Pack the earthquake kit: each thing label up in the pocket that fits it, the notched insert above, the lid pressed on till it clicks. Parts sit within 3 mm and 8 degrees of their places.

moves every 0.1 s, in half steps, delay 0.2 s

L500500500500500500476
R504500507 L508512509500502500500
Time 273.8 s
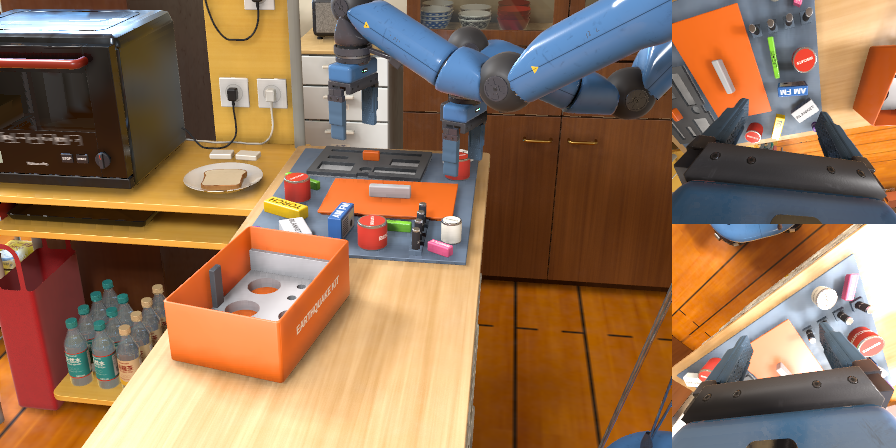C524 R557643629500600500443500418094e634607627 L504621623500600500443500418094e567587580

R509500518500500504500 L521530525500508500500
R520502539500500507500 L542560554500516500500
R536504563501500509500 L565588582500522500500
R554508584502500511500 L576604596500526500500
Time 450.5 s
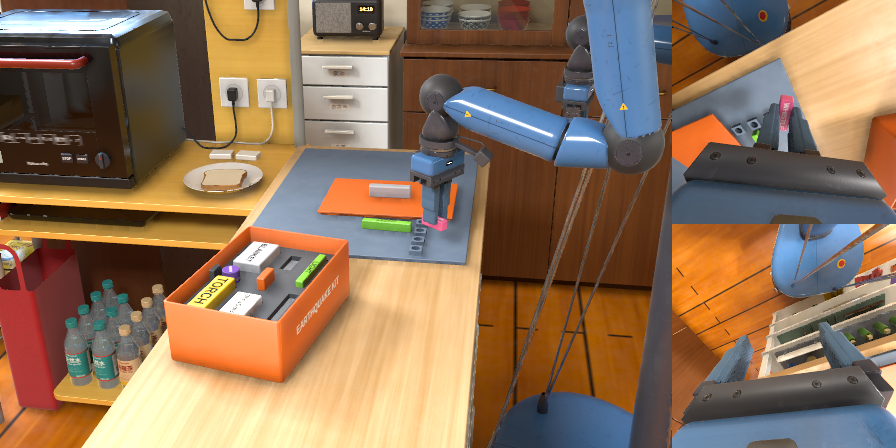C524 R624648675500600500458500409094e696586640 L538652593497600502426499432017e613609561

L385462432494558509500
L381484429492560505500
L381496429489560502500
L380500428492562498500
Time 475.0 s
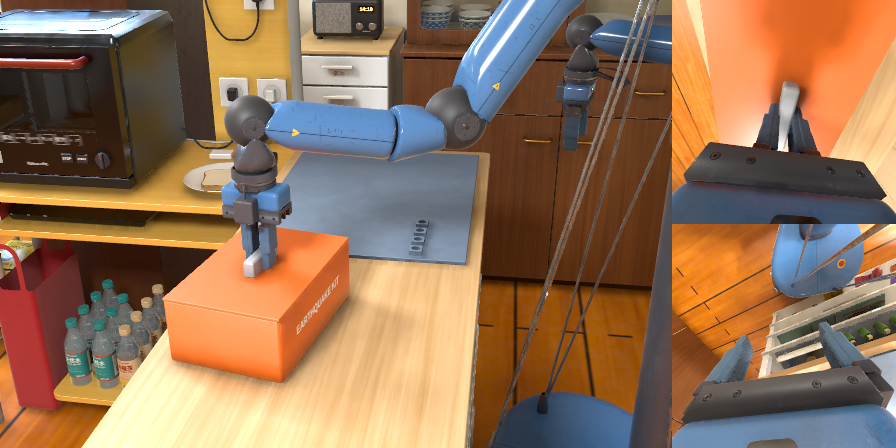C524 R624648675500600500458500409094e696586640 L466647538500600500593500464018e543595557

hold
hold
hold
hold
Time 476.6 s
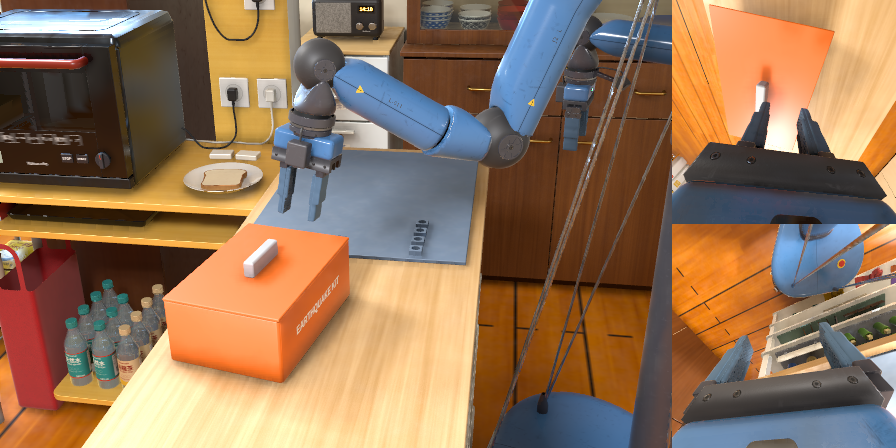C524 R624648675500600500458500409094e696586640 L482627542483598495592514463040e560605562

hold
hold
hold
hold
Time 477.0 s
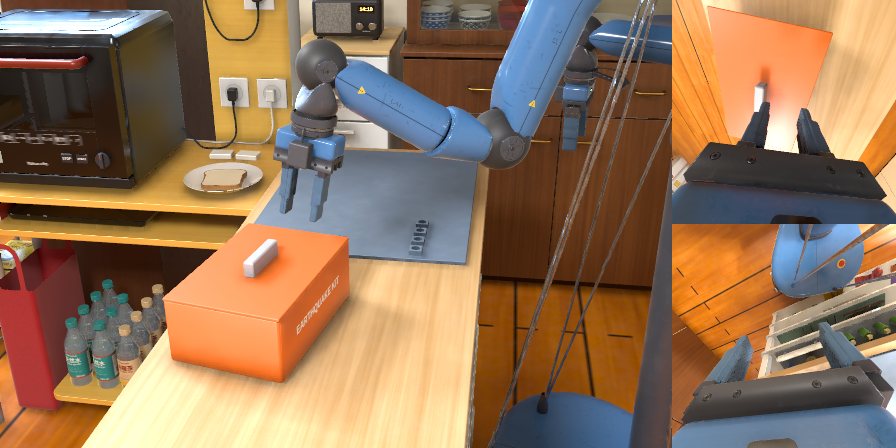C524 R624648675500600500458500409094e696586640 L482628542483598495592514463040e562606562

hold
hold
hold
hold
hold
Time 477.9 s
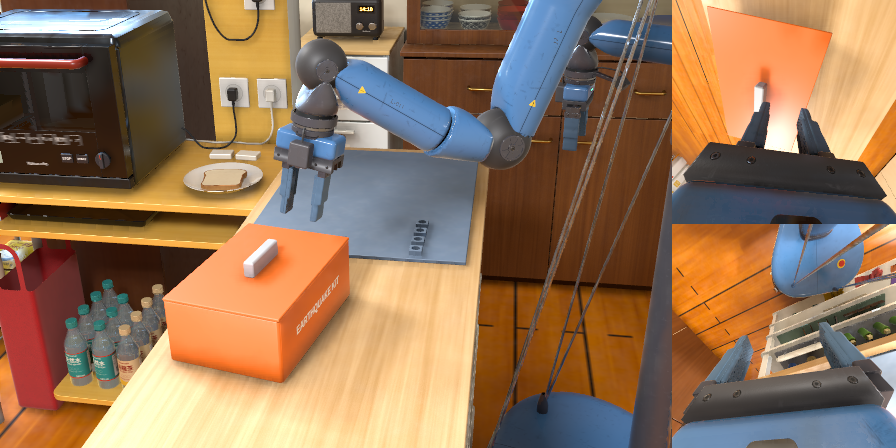C524 R624648675500600500458500409094e696586640 L482628542483598495592514463040e561606562

hold
hold
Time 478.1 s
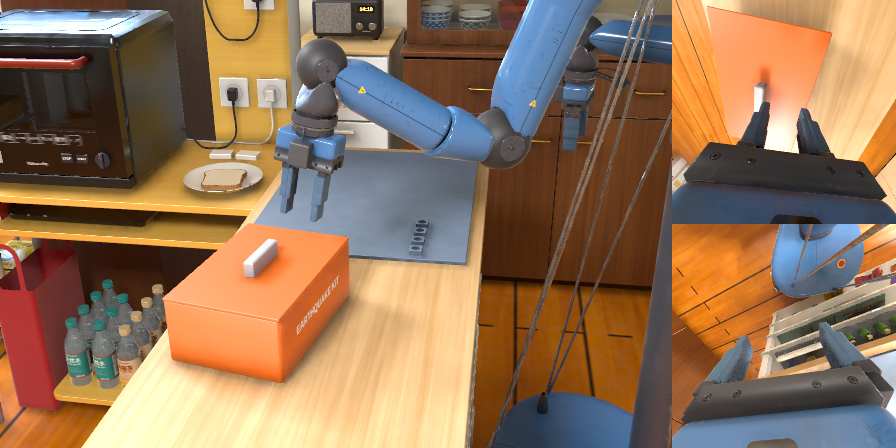C524 R624648675500600500458500409094e696586640 L482628542483598495592514463040e561606562

hold
hold
hold
R500500500
done
